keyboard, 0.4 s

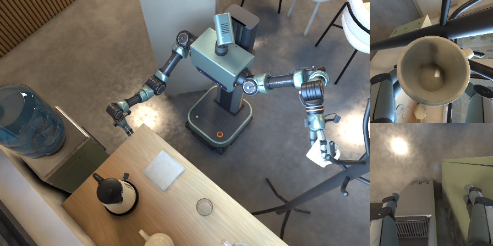R -484 1664 699, -3 100 -2, 73 1 -68, 126, tips 0 -75 146, 12 74 147, -12 74 147. L 439 1083 336, 12 44 -89, -15 -88 -45, 69, tips 0 45 145, 12 -40 146, -12 -41 147. Camera 2425, -6 92 40, 100 6 0

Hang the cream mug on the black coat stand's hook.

L> d16 f16 s12 i1 q9 l8 x15
